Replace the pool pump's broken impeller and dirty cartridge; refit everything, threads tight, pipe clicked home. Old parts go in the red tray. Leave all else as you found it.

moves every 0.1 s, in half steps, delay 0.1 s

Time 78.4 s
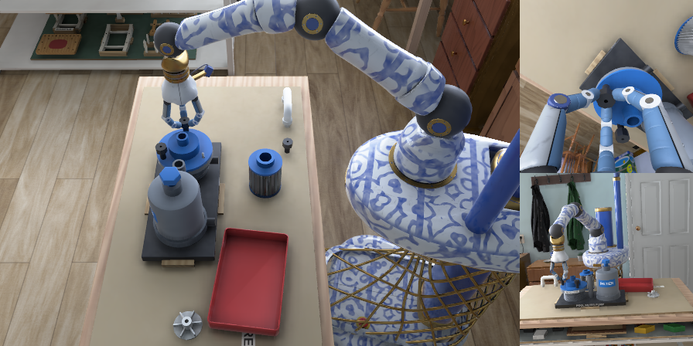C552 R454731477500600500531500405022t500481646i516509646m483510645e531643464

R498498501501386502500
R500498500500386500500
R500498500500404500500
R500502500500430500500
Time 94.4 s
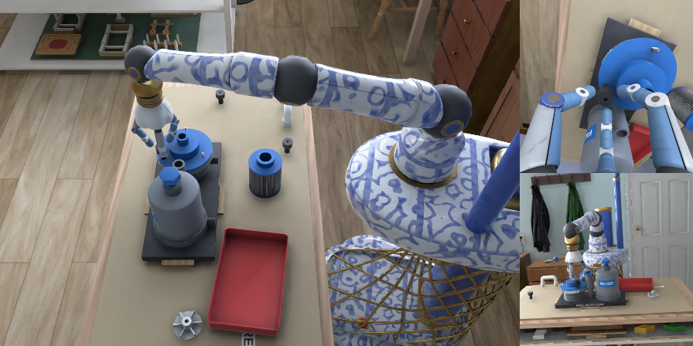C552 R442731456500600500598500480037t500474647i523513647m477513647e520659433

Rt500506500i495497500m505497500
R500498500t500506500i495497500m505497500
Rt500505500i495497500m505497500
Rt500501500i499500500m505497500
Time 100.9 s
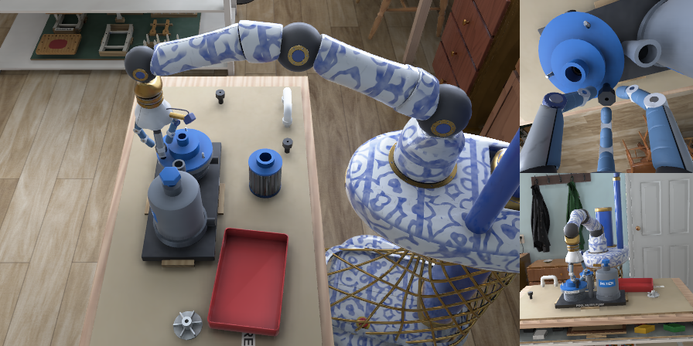C552 R441730455499600500416499445033t500475647i521513647m479512647e522654452

R500500500499610498500
R500500500498612501500
R501498502498612501500
R500498500500610500500
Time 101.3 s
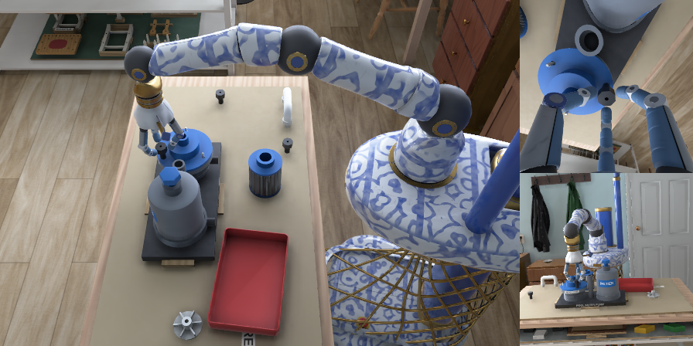C552 R441730455500600500401500516033t500475647i521513647m479512647e522654450

R500500500500610500500
R500498500498610501500
R501498502498610501500
R500500500500610500500
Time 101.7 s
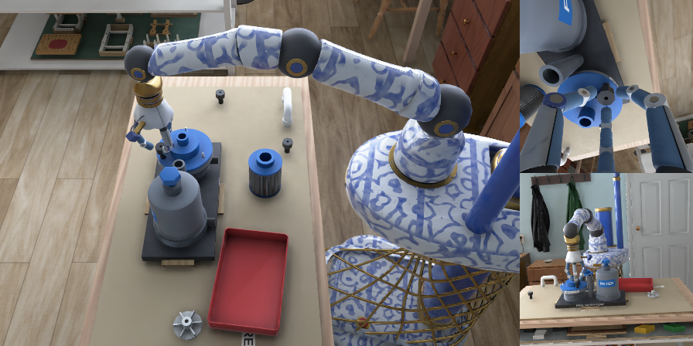C552 R441730455500600500447500585033t500475647i521513647m479512647e522654448

R501500497500610500500
R502500499498610501500
R501500502498612501500e499500496
R501500502499610498500
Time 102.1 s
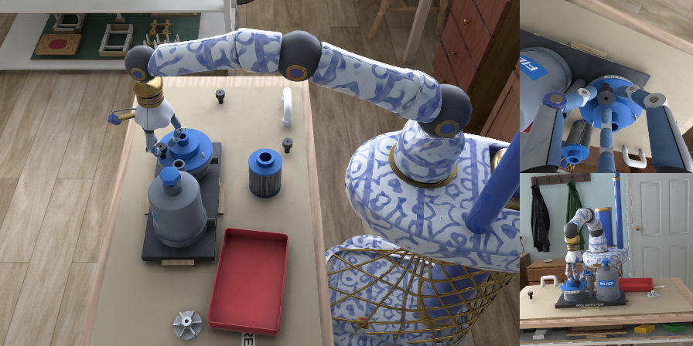C552 R442730455499600500528500596033t500475647i521513647m479512647e522653445

R500500500499612498500
R500498500500610500500
R500498500500608500500
R500498500498604501500
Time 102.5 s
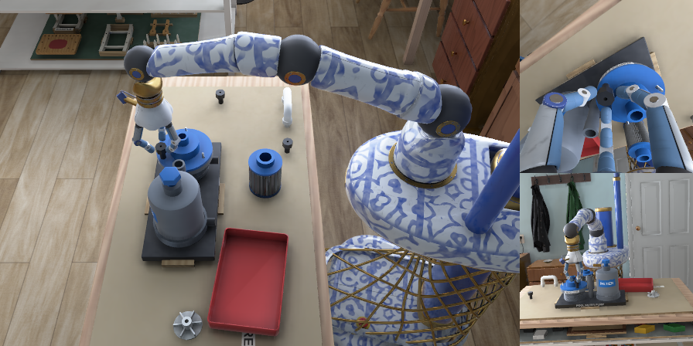C552 R442730456500600500591500542033t500475647i521513647m479512647e521654443

R500500500498576501500
R502500499500548500500
R503504501499538498500e493516466
R500500500500532500500e487528447
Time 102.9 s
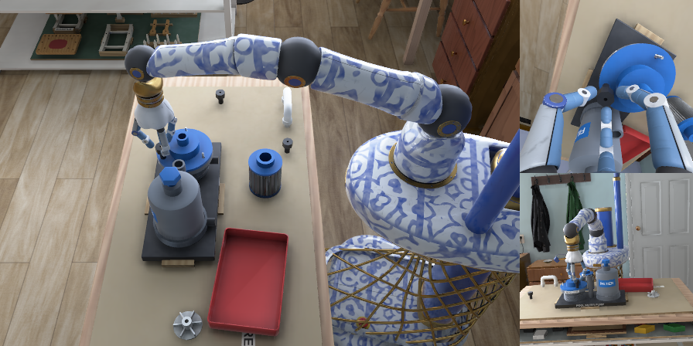C552 R442730456500600500599500490033t500475647i521513647m479512647e521654441

hold
R500498500500504500500
hold
hold
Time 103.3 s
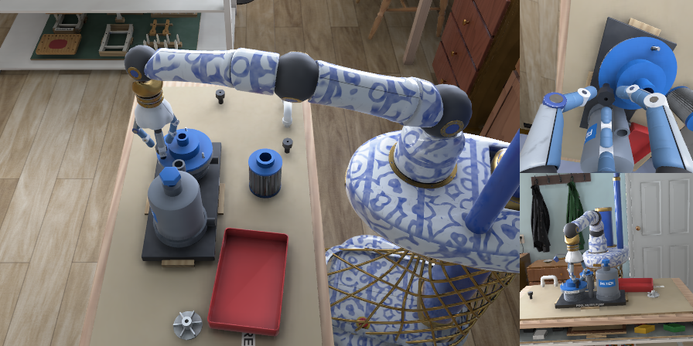C552 R442730456500600500598500479033t500475647i521513647m479512647e520658434

R500504500500498500500t500504500i496497500m503498500
R500508500t500505500i495497500m504498500
R500506500500498500500t500505500i495497500m504498500
R500500500500494500500t500505500i495497500m502499500
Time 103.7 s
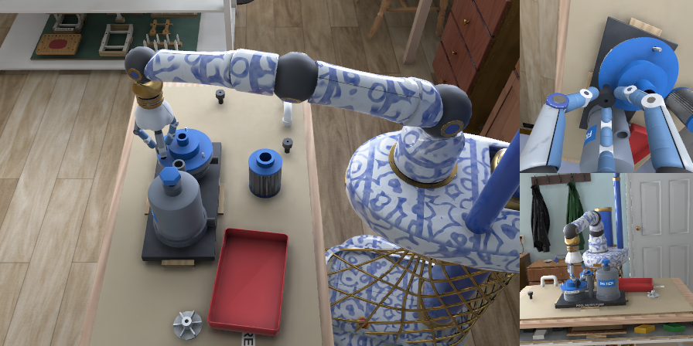C552 R442731456500600500598500480026t500479647i518511647m481511647e520658435

R500498500500470500500t500503499i496497498m504498499
R500500500501442502500t500509496i488493494m512493495
R500500500503416501500t500514493i482489489m519490490
R500500500502396499500t500515492i481488488m520489488
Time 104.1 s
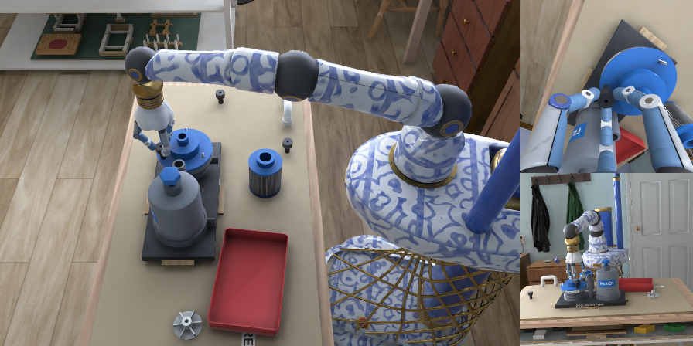C552 R441731456499600500599501511023t500481647i516510647m482510647e520658435

R500498500500390500500t500516492i480488488m520489488
R502498499501388502500t500515492
R502498499501388502500i481488488e501494502
R500498500502390499500
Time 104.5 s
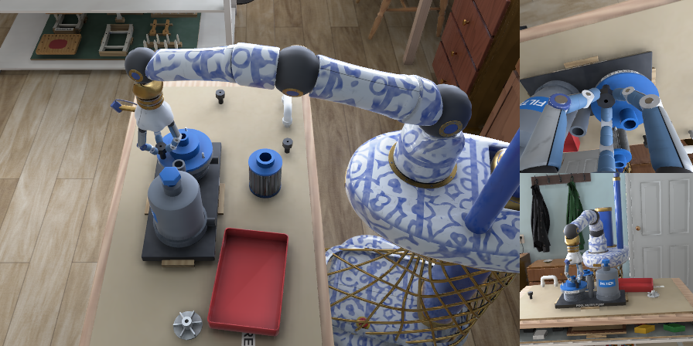C552 R441732455499600500558500581022t500481646i516510646m484510646e520656437

R500498500502390499500
R502498499500390500500
R502498499500390500500
R502498499500390500500
